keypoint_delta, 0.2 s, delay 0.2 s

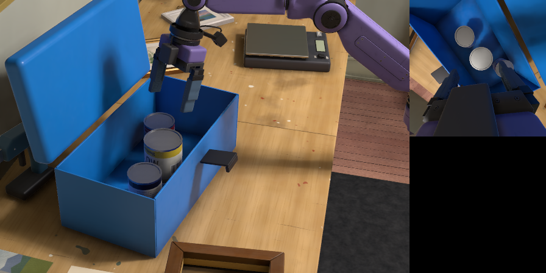R -53 755 1229, -21 96 -19, -67 0 74, 94. Camera 1864, 1 57 82, 100 -2 0

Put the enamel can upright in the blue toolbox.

R502493500500500500500500500
